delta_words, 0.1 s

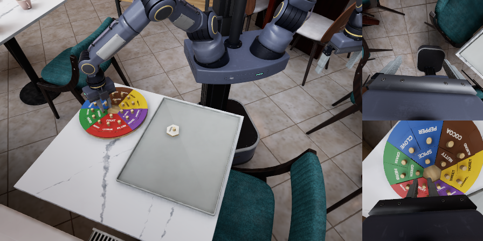R -315 719 671, 0 100 0, 78 0 63, 24. L 526 507 659, 0 100 0, -98 0 -22, 110. Base. Camera 1532, 0 77 64, 100 0 0

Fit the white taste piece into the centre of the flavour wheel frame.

R right 54 near 16 ccw 13 open 8 L right 0 tipaway 0 B500500500
